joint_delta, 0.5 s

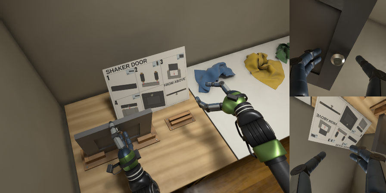R joints -12 -18 115 140 15 101, 552 -76 276, 72 60 -35, -70 65 -32, 60, tips 0 -39 146, 12 38 146, -12 38 147. L joints -9 -27 94 -146 -67 -18, 454 275 218, 96 27 -9, 1 29 96, 88, tips 0 55 145, 12 -50 147, -12 -50 146. Torso joints 800. Camera 152 217 858, 57 -8 -82, -12 -99 1

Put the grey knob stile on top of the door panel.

R500500500499500501501t500500500i500500500m500500500 L386433540571416430498t500497500i500500500m500500499
